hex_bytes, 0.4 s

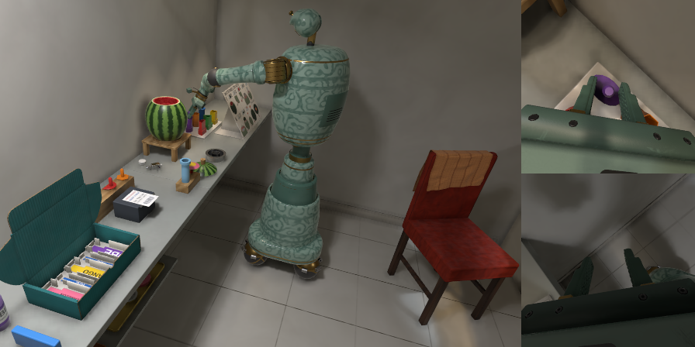R 275 762 2238, 35 85 39, 73 1 -68, 48. L -350 775 1964, -50 85 -14, -26 0 97, 34. Base. Camera 888, 5 50 87, 100 -10 0

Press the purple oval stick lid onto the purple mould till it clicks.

6A14C35B49E78404D89009327E35797C6804868AFC800800800
